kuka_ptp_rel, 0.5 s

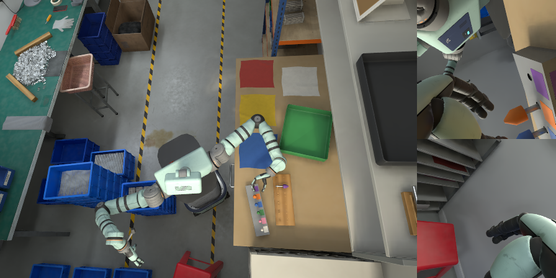R joints 143 136 -83 127 137 -108 58, 378 -423 198, 0 0 -100, 100 0 0, 81, tips 13 -10 103, 18 89 104, 3 90 105. L joints -44 83 59 118 -34 77 1, 394 328 99, 70 -57 -43, 59 80 -10, 35, tips 12 -15 104, 18 -63 105, 3 -63 106. Torso joints 94. Base. Camera 565 115 1592, -38 7 -92, 47 87 -13

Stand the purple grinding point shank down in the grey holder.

R: PTP_REL {A1 -0.01, A2 -0.04, A3 0.11, A4 -0.06, A5 0.09, A6 -0.08, A7 0.04}
L: PTP_REL {A1 -2.37, A2 -0.78, A3 4.90, A4 -2.42, A5 -0.29, A6 -2.96, A7 19.93}
L: GRIP(35.7)
